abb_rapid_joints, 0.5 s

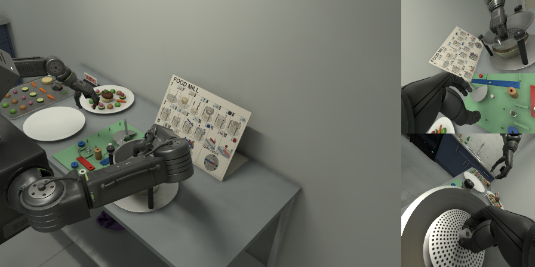R joints 93 24 -117 85 -57 33 135, 520 3 126, 0 0 -100, 8 100 0, 14, tips 13 26 104, 20 52 105, 5 53 105, -9 35 47, -18 35 42. L joints 90 73 -96 96 103 -49 -24, 534 340 211, 0 0 -100, -76 65 0, 40, tips 13 -13 104, 20 -65 106, 5 -66 105, -8 -33 56, -18 -33 50. Torso joints 842. Base. Camera -152 -809 1063, 62 50 -60, 66 -75 5
T_ROB_R: MoveAbsJ [93.5,23.5,-117.2,85.3,-56.7,33.4,135.5], vmax, fine, tool0;
T_ROB_R: g_MoveTo 14.4;
T_ROB_R: Set_thumb [12.9,25.7,104.4];
T_ROB_R: Set_index [19.9,52.3,105.2];
T_ROB_R: Set_middle [4.9,53.0,105.1];
T_ROB_R: Set_ring [-8.6,35.3,46.8];
T_ROB_R: Set_little [-18.2,35.2,42.4];
T_ROB_L: MoveAbsJ [90.0,73.4,-95.8,96.0,103.4,-49.0,-23.5], vmax, fine, tool0;
T_ROB_L: g_MoveTo 40.2;
T_ROB_L: Set_thumb [12.7,-12.9,104.2];
T_ROB_L: Set_index [20.3,-65.5,105.6];
T_ROB_L: Set_middle [5.1,-65.9,105.0];
T_ROB_L: Set_ring [-7.9,-33.4,55.8];
T_ROB_L: Set_little [-17.9,-33.1,50.4];
Set_torso [841.9];
Set_base [0.0,0.0,0.0];

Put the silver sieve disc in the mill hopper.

T_ROB_R: MoveAbsJ [93.4,23.9,-117.2,85.5,-56.7,33.3,135.2], vmax, fine, tool0;
T_ROB_R: g_MoveTo 0.3;
T_ROB_R: Set_thumb [13.8,37.9,100.6];
T_ROB_R: Set_index [19.2,47.1,103.9];
T_ROB_R: Set_middle [5.3,46.7,102.6];
T_ROB_R: Set_ring [-8.7,35.5,46.5];
T_ROB_R: Set_little [-17.6,34.5,43.0];
T_ROB_L: g_MoveTo 40.4;
T_ROB_L: Set_thumb [12.8,-12.7,104.2];
T_ROB_L: Set_index [20.3,-65.4,105.6];
T_ROB_L: Set_middle [5.0,-65.9,105.0];
T_ROB_L: Set_ring [-8.0,-33.3,55.8];
T_ROB_L: Set_little [-17.8,-33.2,50.5];
Set_base [0.0,0.1,0.0];
